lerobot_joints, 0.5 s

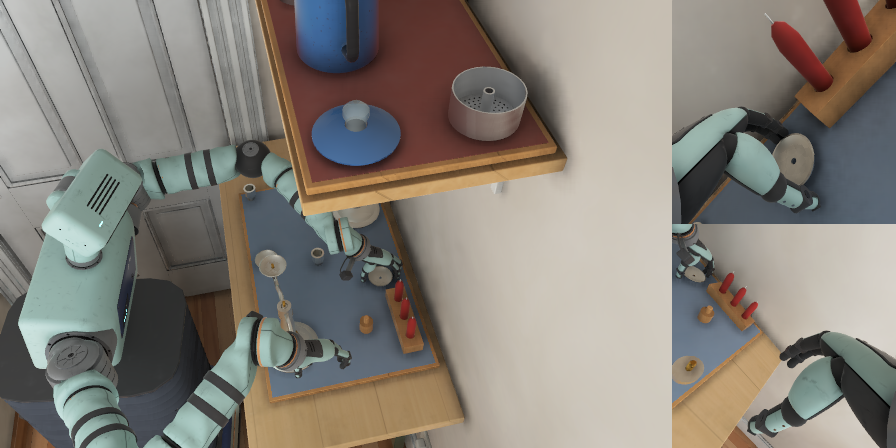R joints 110 86 -71 111 114 -84 65, 542 -238 234, 0 -1 -100, 97 23 0, 70, tips 13 -2 104, 20 80 106, 5 81 105. L joints 100 39 -87 72 81 -73 93, 694 98 24, 1 1 -100, -99 -13 -1, 70, tips 13 2 104, 21 -80 105, 5 -80 106. Torso joints 167. Base. Camera 571 -737 1273, 1 63 -78, 100 -5 -3
{"right_j1.pos": 109.6, "right_j2.pos": 85.7, "right_j3.pos": -71.3, "right_j4.pos": 110.6, "right_j5.pos": 113.7, "right_j6.pos": -84.0, "right_j7.pos": 64.6, "right_grip.pos": 87, "right_thumb_x.pos": 12.8, "right_thumb_y.pos": -2.3, "right_thumb_z.pos": 104.4, "right_index_x.pos": 20.0, "right_index_y.pos": 80.4, "right_index_z.pos": 105.6, "right_middle_x.pos": 5.5, "right_middle_y.pos": 80.7, "right_middle_z.pos": 105.3, "left_j1.pos": 99.9, "left_j2.pos": 39.4, "left_j3.pos": -86.9, "left_j4.pos": 71.6, "left_j5.pos": 80.8, "left_j6.pos": -73.3, "left_j7.pos": 93.1, "left_grip.pos": 87, "left_thumb_x.pos": 12.8, "left_thumb_y.pos": 2.1, "left_thumb_z.pos": 104.5, "left_index_x.pos": 20.5, "left_index_y.pos": -80.3, "left_index_z.pos": 105.0, "left_middle_x.pos": 5.5, "left_middle_y.pos": -80.4, "left_middle_z.pos": 105.6, "t1.pos": 166.9, "forward.pos": 0.0, "left.pos": 0.0, "turn_left.pos": 0.0}

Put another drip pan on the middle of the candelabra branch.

{"right_j1.pos": 109.6, "right_j2.pos": 85.7, "right_j3.pos": -71.3, "right_j4.pos": 110.6, "right_j5.pos": 113.7, "right_j6.pos": -84.0, "right_j7.pos": 64.6, "right_grip.pos": 87, "right_thumb_x.pos": 12.8, "right_thumb_y.pos": -2.2, "right_thumb_z.pos": 104.4, "right_index_x.pos": 20.0, "right_index_y.pos": 80.2, "right_index_z.pos": 105.4, "right_middle_x.pos": 5.4, "right_middle_y.pos": 81.0, "right_middle_z.pos": 105.2, "left_j1.pos": 99.9, "left_j2.pos": 39.4, "left_j3.pos": -86.9, "left_j4.pos": 71.6, "left_j5.pos": 80.8, "left_j6.pos": -73.3, "left_j7.pos": 93.1, "left_grip.pos": 67, "left_thumb_x.pos": 12.9, "left_thumb_y.pos": -6.2, "left_thumb_z.pos": 104.5, "left_index_x.pos": 19.9, "left_index_y.pos": -72.1, "left_index_z.pos": 105.5, "left_middle_x.pos": 5.4, "left_middle_y.pos": -74.2, "left_middle_z.pos": 105.0, "t1.pos": 166.9, "forward.pos": 0.0, "left.pos": -0.2, "turn_left.pos": 0.0}
